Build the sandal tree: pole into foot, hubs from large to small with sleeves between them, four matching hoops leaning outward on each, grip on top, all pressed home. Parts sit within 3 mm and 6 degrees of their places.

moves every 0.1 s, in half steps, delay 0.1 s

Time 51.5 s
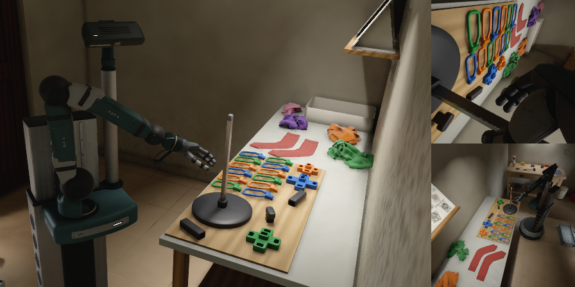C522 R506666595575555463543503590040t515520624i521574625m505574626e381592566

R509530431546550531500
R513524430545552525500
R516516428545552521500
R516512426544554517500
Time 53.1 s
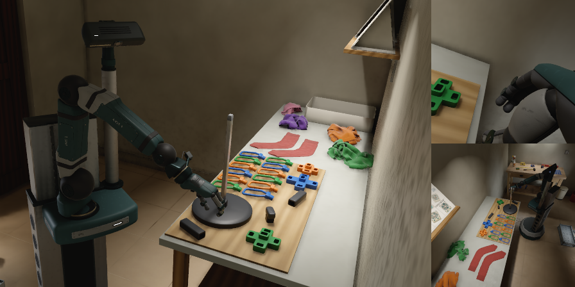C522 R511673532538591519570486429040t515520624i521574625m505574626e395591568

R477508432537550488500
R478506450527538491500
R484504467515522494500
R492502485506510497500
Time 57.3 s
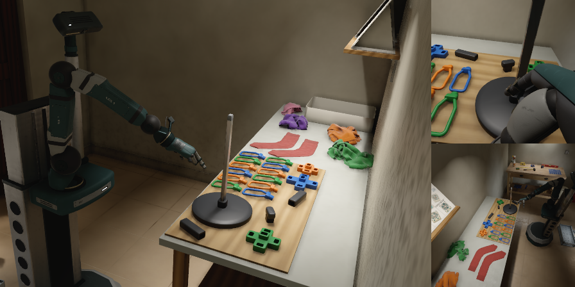C522 R491674631531582547583500444070t515488623i515602625m506543574e371591615

B502500560
B502500551
B502500540
R500500498 B501500528
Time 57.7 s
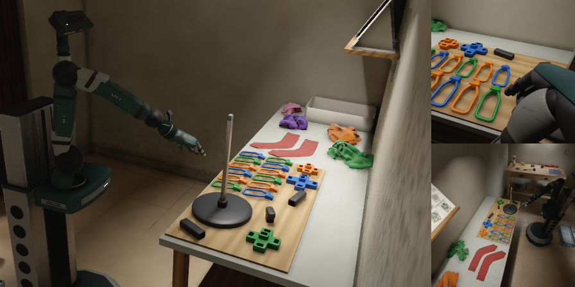C522 R488674652524582552591500458070t515488623i515602625m506543574e372591617

B500500515
R500498498 B504500504
B513500499
B526500498
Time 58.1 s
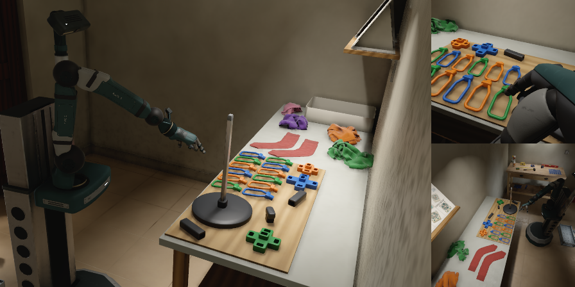C522 R490673655523582552592500461070t515488623i515602625m506543574e375591617

B539500499
B550500499
B557500499
B560500499
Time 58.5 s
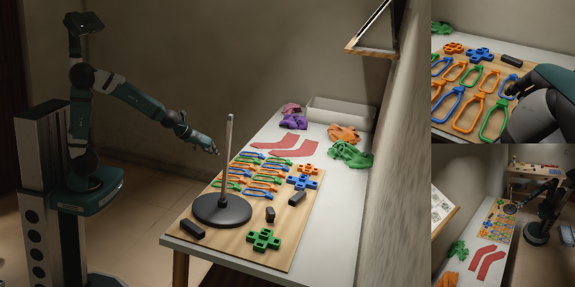C522 R510674649523582552592500460070t515488623i515602625m506543574e394591612

B560500499
B556500499
B549500499
B539500499
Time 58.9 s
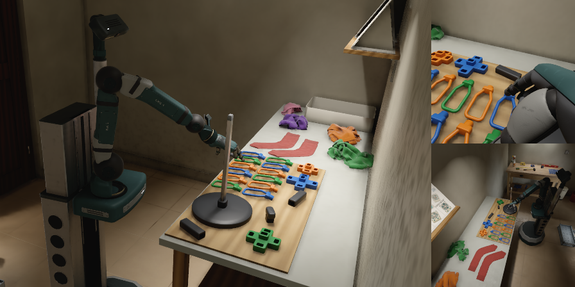C522 R534674643522582552592500460070t515488623i515602625m506543574e418591606

B526500499
B513500499
hold
hold
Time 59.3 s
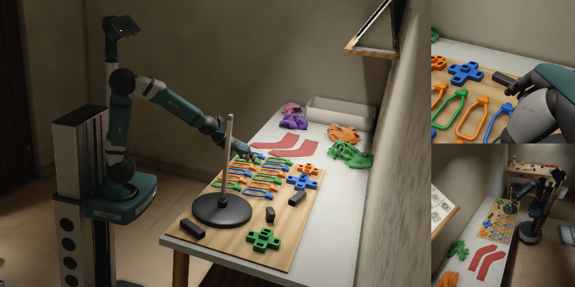C522 R541674641523582552592500460070t515488623i515602625m506543574e426591604

hold
hold
R521506508t501508501i500492500
R544514515t501512501i500489500
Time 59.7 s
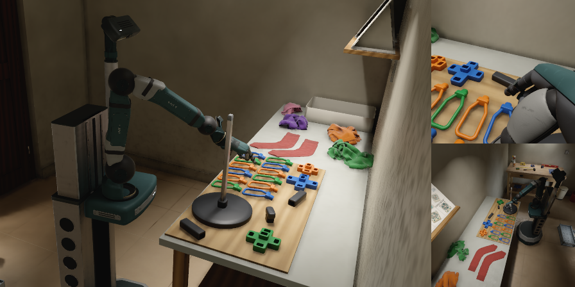C522 R542674641523582552592500460068t515489623i515600625m506543574e427591605

R571524524500498500500t500515501i500489500
R590530530500498498500t500513500i500489499
R598534532502498496500t500513500i500488500
R598534532t500512500i500494500
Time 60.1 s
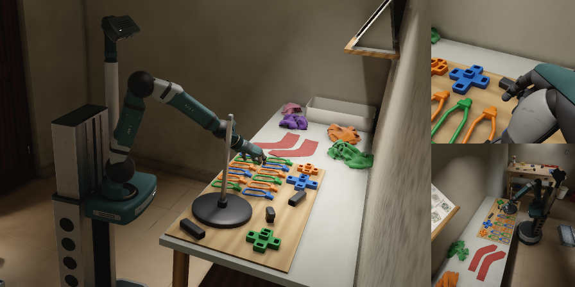C522 R560680647522582552592500461042t515507624i515584625m506543574e447595610

R600532533t500508500i500494500
R600532533502500496500t500503500i500497500
R600530531502500496500t500502500i500496500
R602528531t501512499i501487499m500500498
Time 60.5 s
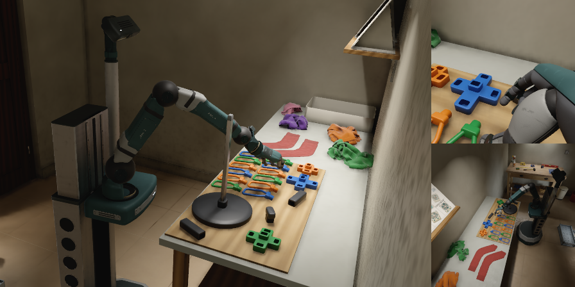C522 R582687655523581553592499462032t515514624i515578625m506543574e467605615

R602526533t500503500i500496500m500501500
R602528533500500500500t500498500i500503500m500500501
R602528531
R596530528500500500500
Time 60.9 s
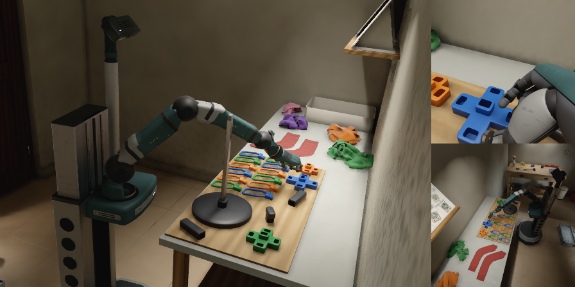C522 R604694663522582553593500463029t515517624i516576625m506543574e485622621

R571532521500500500500
R541532512500500500500
R519518504
R506506501
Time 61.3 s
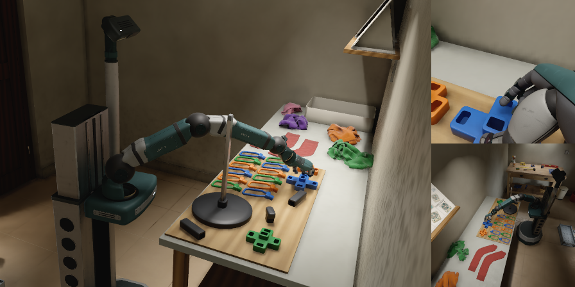C522 R615700666521582553593500463030t515515624i516578625m506543574e494635623

hold
hold
R500512498t500505500i500496500
R498524498
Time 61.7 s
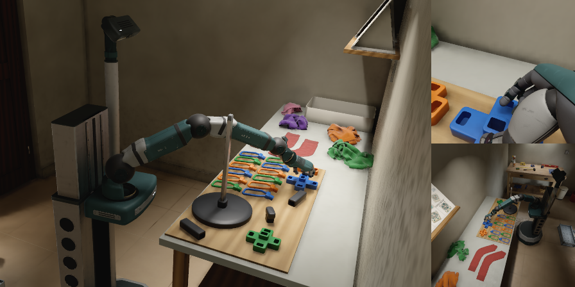C522 R615701666521582553593500463029t515516624i516577625m506543574e494636623

R498524500t500505500i500496500
R500516500t500504500i500496500
R500508500t500504500i500496500
Rt500504500i500496500
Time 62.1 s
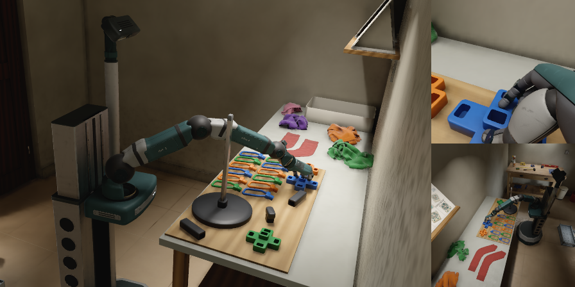C522 R615705666521582553593500463021t516522624i516572625m506543574e495637623

Rt499504500i499496500
Rt499504500i499496500
Rt500504500i500496500
Rt499504500i500496500
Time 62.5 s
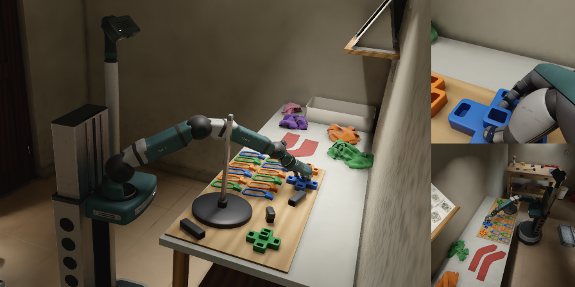C522 R615705666521582553593500463015t516526625i515568626m506543574e495637624

Rt499501500i500499500
Rt500506498i501494498m500500499
Rt501512497i502488497m500500497
Rt501515496i502485496
R500496500t501512497i502488497m500500497
R500484500t500507498i501492498m500500497
R498466500t500506499i500494499m500500497
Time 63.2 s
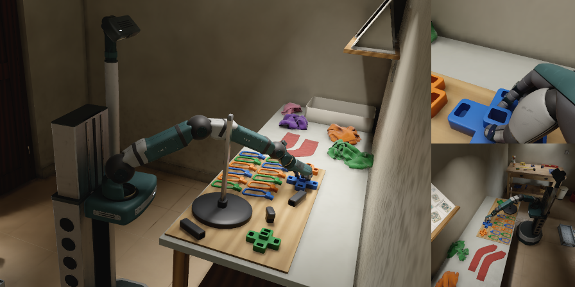C522 R615704666521582553593500463013t515527624i516566625m506544570e494636623

R488442501500500498500t501508498i501493498m500500497
R474428505500498498500t501507498m500500497
R453422511500496498500t501509498i501491498m500500497
R431426517500494498500t502510498i501490498m500500497
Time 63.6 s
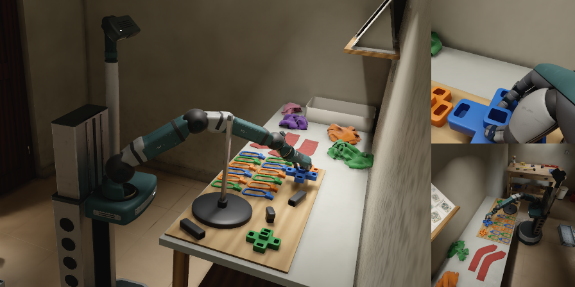C522 R609690667521582554593499464013t515527624i516566625m506544567e488626623

R422430519500494500500t502512497i501488497m500500497
R418432519500494502500t502513497i502487496m500501498
R418432521500492502500t502515496i502485495m500501498
R420432521498492502500i502486496m500501499
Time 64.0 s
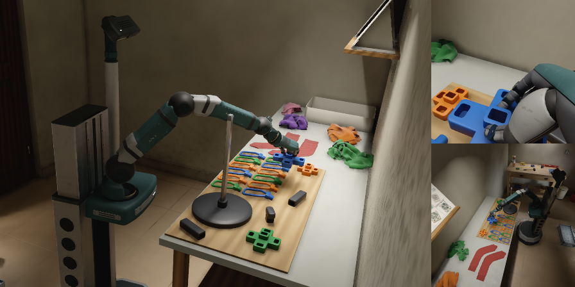C522 R592675671519581555595499469013t515527624i515566625m506544563e473610621

R422432521498492502500
R422430521498492502500
R422428521498492504500
R422426521498492504500
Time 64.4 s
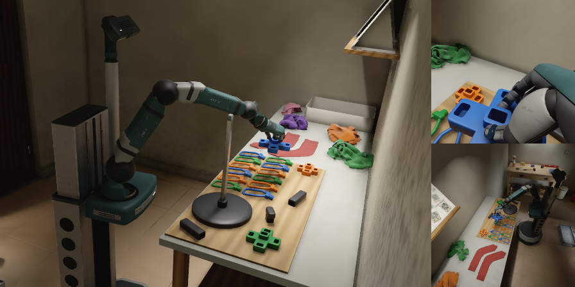C522 R575660675515582555597500474013t516527624i515566625m506545563e458601618

R424426518498492504500
R424426518498492502500
R424426518498490502500
R422428519500490502500
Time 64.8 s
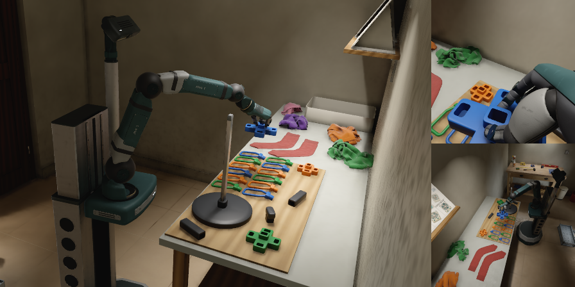C522 R558644678510583555598501480013t516527624i515566625m506545563e444595614

R421430517500492500500
R423436514502492500500
R437452511502492500500
R455466509502494498500
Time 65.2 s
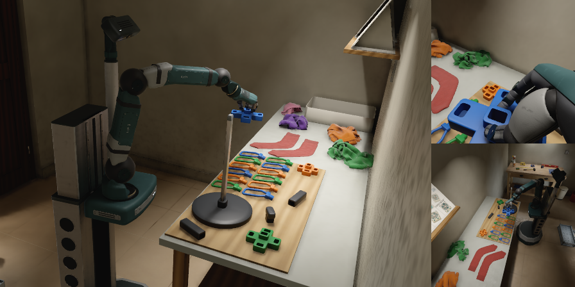C522 R542631681508582556599500486013t516527624i515566625m506545563e432592609

R477484507
hold
R498498502
hold
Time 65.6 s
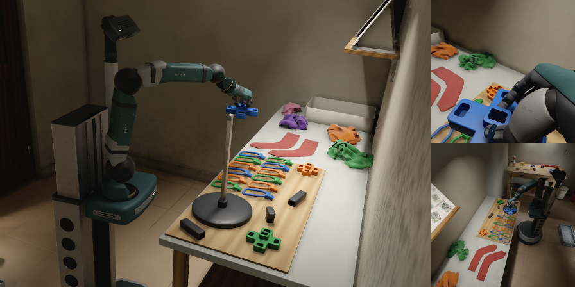C522 R539629682507582557599500487013t516527624i515566625m506545563e430592608

hold
hold
B497500501
B489500502
B477500504
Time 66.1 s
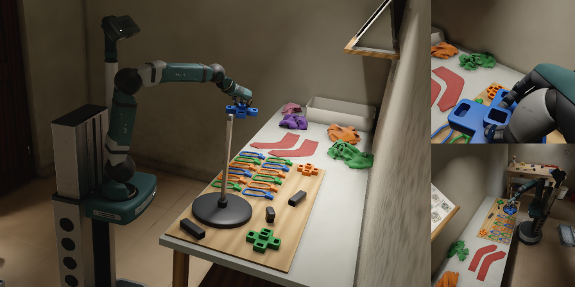C522 R538629682507582557599500488013t516527624i515566625m506545563e428592608

B465500505
B454500507
B446500509
B440499510
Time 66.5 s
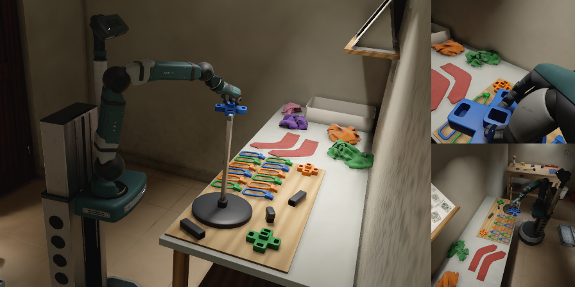C522 R521629688506582557599500489013t516527624i515566625m506545563e409592613

B437499511
B436499509
B437500508
B441500508
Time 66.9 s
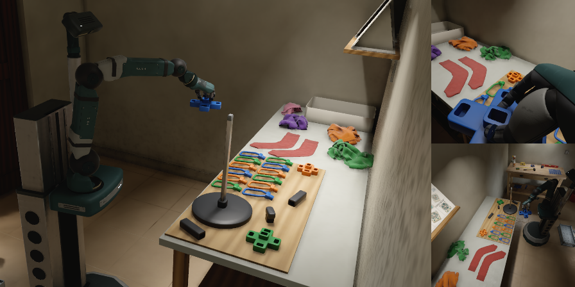C522 R491629698504582557600500492013t516527624i515566625m506545563e382592620

B447499509
B456499508
B465500504
B476500502
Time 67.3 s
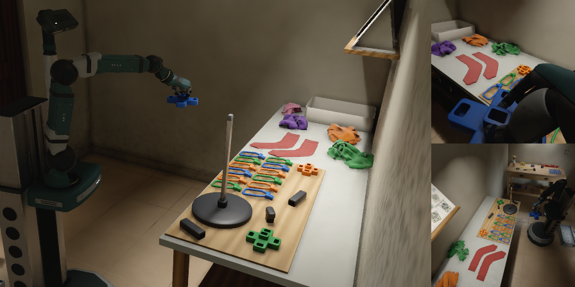C522 R467629706503582557600500495013t516527624i515566625m506545563e362592624

B489500502
B498500498
B501500488
B500500476
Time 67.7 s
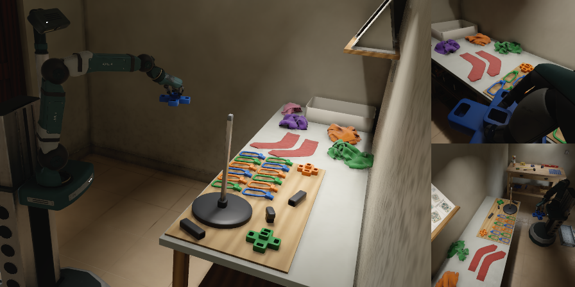C522 R464629706503582557600500494013t516527624i515566625m506545563e360592625

R498498498 B500500465
B500500456
B499500447
R500498498 B499500439
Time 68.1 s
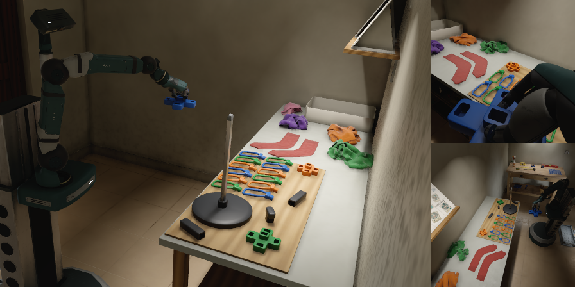C522 R473629691510582557599500483013t516527624i515566625m506545563e360592622

B500500433
B500500428
B499500424
B499500421
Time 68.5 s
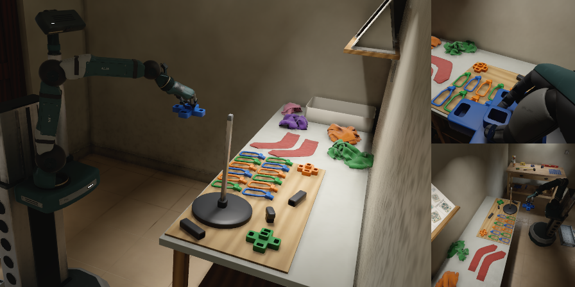C522 R484629661521582553593500463013t516527624i515566625m506545563e359592617

R500498498 B500500421
B500500422
B500500426
B499500430
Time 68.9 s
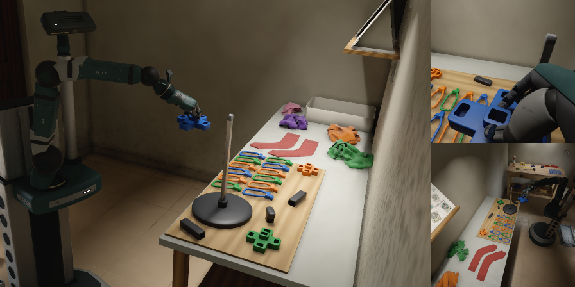C522 R489629625533582547581500442013t516527624i515566625m506545563e357592612

B499500435
B500500442
R498498500 B500500450
B500500460
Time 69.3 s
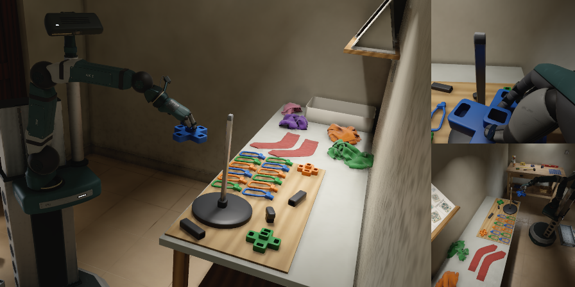C522 R486629597542582539569500427013t516527624i515566625m506545563e354592609

R498498502 B500500470
B500500480
R500500500 B500500490
R500500502 B504500499
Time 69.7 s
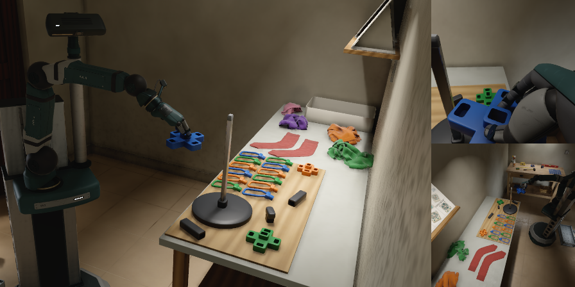C522 R483629584545582536563500422013t516527624i515566625m506545563e353592608

B514500503
B527500505
B539500506
B548500507
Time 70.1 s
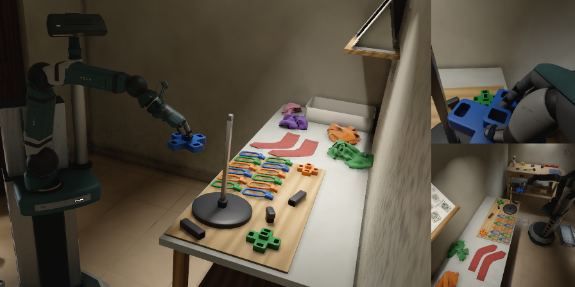C522 R488629579545582536563500422013t516527624i515566625m506545563e359592599

B555500508
B560500509
R500498500 B564501510
B564501510
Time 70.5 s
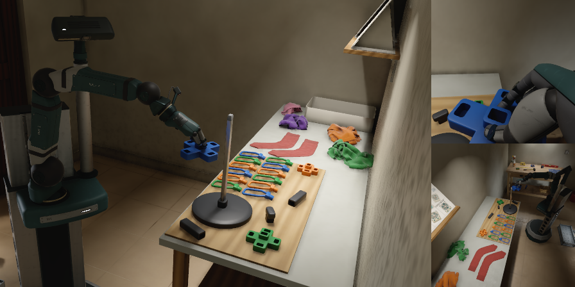C522 R502629561544582537565500424013t516527624i515566625m506545563e373592578

B561500507
Rt503515496 B557500506
B550500507
B541500507
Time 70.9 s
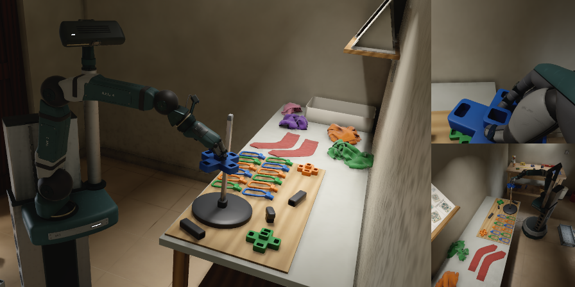C522 R518629543543582538567500426013t516527624i515566625m506545563e388592557

B530500505
B518500503
hold
hold
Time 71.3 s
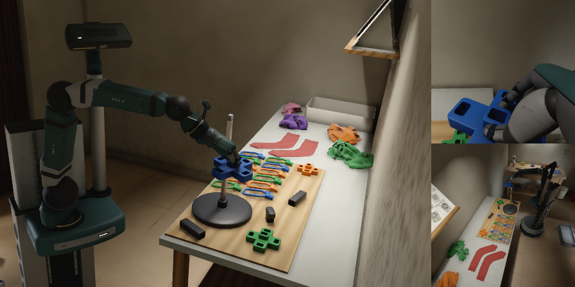C522 R525629536542582539568500426013t517527624i515566625m506545563e393592550

hold
hold
hold
hold
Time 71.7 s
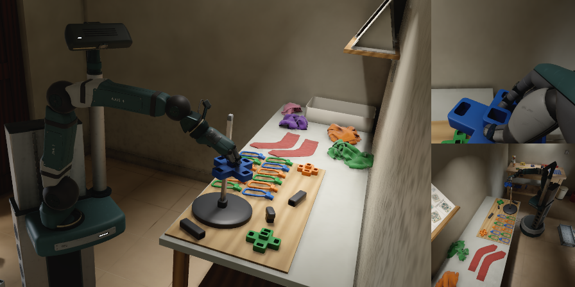C522 R524629536542582539568500426013t517527624i515566625m506545563e393592550

R498496502
R500486514500496500500
R501474532500494500500
R502462556500488502500
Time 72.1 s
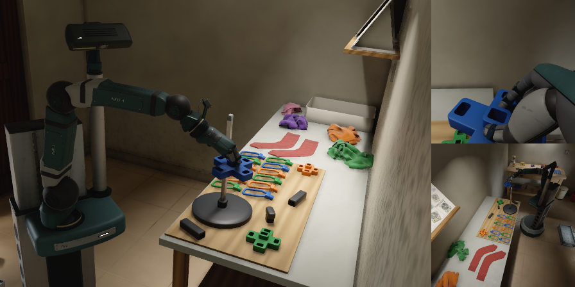C522 R524627538542582539569500428013t517527624i515566625m506545563e393592550

R504452574500484502500
R505448584500484500500
R504448588502482498500
R504444590502482498500
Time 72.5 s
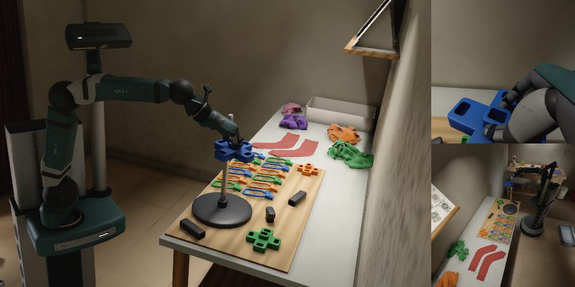C522 R525617554537582544577500436013t517527624i515566625m506545563e395592551

R504442588502482500500t500515496
R503440584500484500500
R502442578500484500500
R501460562500488500500
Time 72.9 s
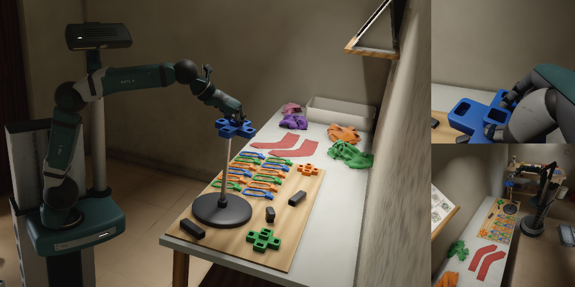C522 R525604572531582548584500446013t516527624i515566625m506545563e401593553

R501480542502492500500
R499492524
hold
hold
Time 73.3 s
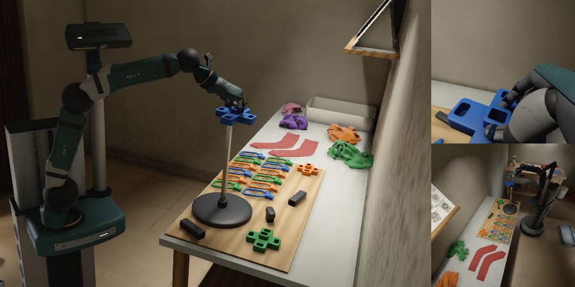C522 R526601579528582550587500450013t516527624i515566625m506545563e402593554

hold
hold
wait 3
R496498519500496500500
R494500541500490498500
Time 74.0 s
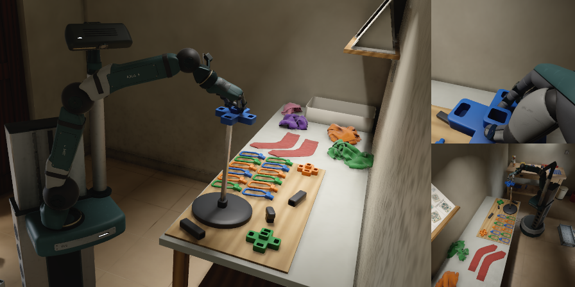C522 R525601580528582550587500450013t516527624i515566625m506545563e402593554

R492502555498488498500
R490502559498486500500
R490502559500488500500
R490502555500488500500
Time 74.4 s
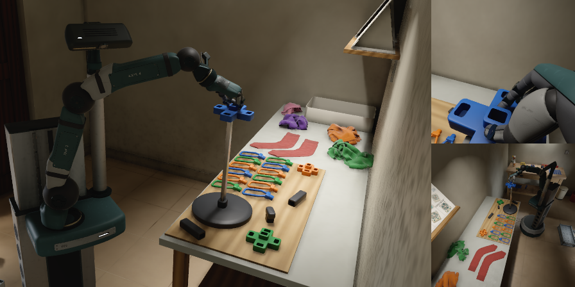C522 R524601592524582552591499459013t516527624i515566625m506545563e403593556

R492508535
R496514515
R496516504
R498514502
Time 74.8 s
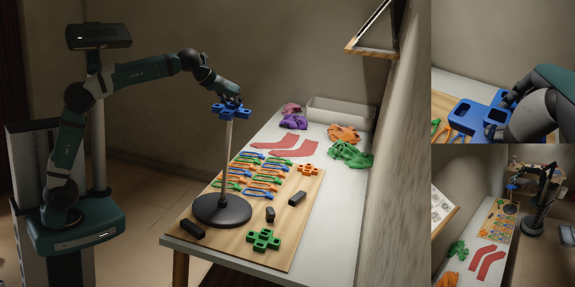C522 R523604598522582553593499463013t516527624i515566625m506545563e402593557

R498510500
hold
hold
hold
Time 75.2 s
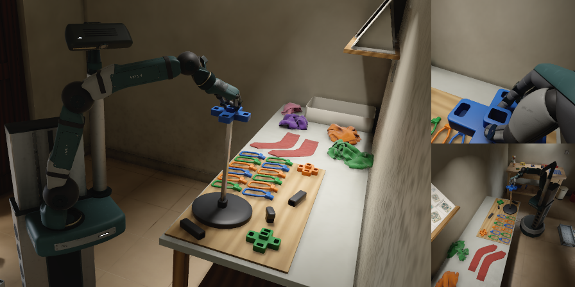C522 R522606598522582553593499463013t516527624i515566625m506545563e402593556

R500522500
R500548500
R500574500
R498594498
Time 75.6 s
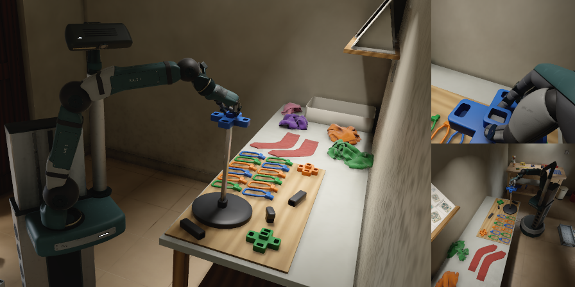C522 R523615598522582553593499463013t516527624i515566625m506545563e399593556

R498602498
R500602498
R500604500
R500606498500500500500
